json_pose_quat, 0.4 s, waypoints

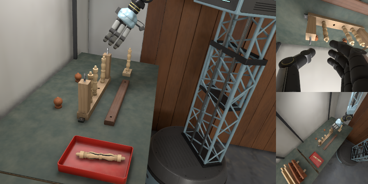R 592 -94 263, 51 0 -86, 17 98 10, 37, tips 0 -32 176, 30 29 178, 0 29 178, -30 29 178. Camera 772 954 571, -28 -83 -49, -96 25 13
{"arm": {"position": [0.592, -0.094, 0.263], "rotation": [0.263, 0.095, 0.960, 0.025], "gripper": 0.037, "thumb": [0.000, -0.032, 0.176], "index": [0.030, 0.029, 0.178], "middle": [0.000, 0.029, 0.178], "ring": [-0.030, 0.029, 0.178]}}

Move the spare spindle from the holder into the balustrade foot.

{"arm": {"position": [0.491, -0.200, 0.259], "rotation": [0.263, 0.079, 0.962, -0.005], "gripper": 0.038, "thumb": [0.000, -0.032, 0.175]}}
